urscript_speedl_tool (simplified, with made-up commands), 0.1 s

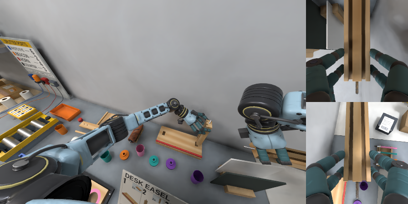R 365 339 143, 55 82 -14, -26 0 -97, 41, tips 19 -28 130, 19 29 131, -19 29 131, -19 -29 131. L 287 473 327, 84 42 -33, 37 -1 93, 42, tips 19 29 130, 19 -29 131, -19 -29 131, -19 29 131. Base. Head 22 41. Camera 700, 0 66 75, 100 0 0

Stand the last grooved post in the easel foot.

right: speedl(in_tool([-0.002, 0.002, -0.004, 0.00, 0.00, 0.00]), a=5)
right: rq_move(195)
right: set_thumb([0.000, 0.000, 0.000])
right: set_index([0.000, 0.000, 0.000])
right: set_middle([0.000, 0.000, 0.000])
right: set_ring([0.000, 0.000, 0.000])
left: speedl(in_tool([0.010, 0.003, 0.001, 0.00, 0.00, 0.00]), a=5)
left: rq_move(195)
left: set_thumb([0.000, 0.000, 0.000])
left: set_index([0.000, 0.000, 0.000])
left: set_middle([0.000, 0.000, 0.000])
left: set_ring([0.000, 0.000, 0.000])
set_base([0.000, 0.000, 0.00])
set_head([0.00, 0.00])
